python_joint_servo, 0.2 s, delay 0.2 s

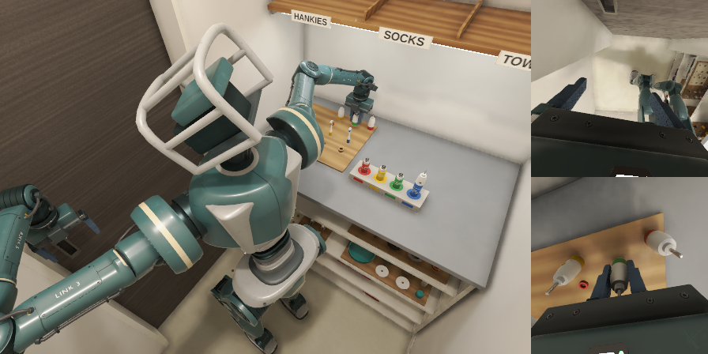R joints 92 50 115 63 -104 -67 -27, 158 -746 50, 1 0 -100, -99 -10 -1, 27. L joints 24 103 -14 123 -74 92 -151, 311 402 251, 0 0 -100, 0 -100 0, 110. Torso joints 398. Base. Camera -374 241 943, 51 -40 -76, -69 -72 -9
right.servo_j([1.611, 0.878, 2.013, 1.105, -1.812, -1.170, -0.463])
right.gripper.move(0.027)
left.servo_j([0.423, 1.805, -0.245, 2.153, -1.290, 1.605, -2.630])
left.gripper.move(0.110)
torso.move(0.398)
base.move(0.000, 0.000, 0.000)

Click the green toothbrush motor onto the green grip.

right.servo_j([1.737, 0.837, 1.878, 1.411, -1.757, -1.176, -0.727])
right.gripper.move(0.001)
left.servo_j([0.424, 1.806, -0.246, 2.153, -1.290, 1.605, -2.630])
